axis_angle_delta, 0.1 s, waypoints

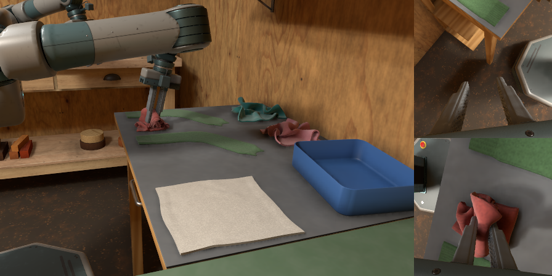R 512 -49 828, -24 1 -97, 97 -2 -24, 18. L 421 335 970, 19 -28 -94, -82 -57 0, 48. Base. Camera 76 -1135 1203, 48 80 -35, 86 -51 3

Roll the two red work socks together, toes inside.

right position: 0.2 0.0 2.1; rotation: -0.06 -0.95 -0.29 5.3; gripper: 1.4
left position: 0.0 0.1 -0.1
base: 0.0 0.0 0.0
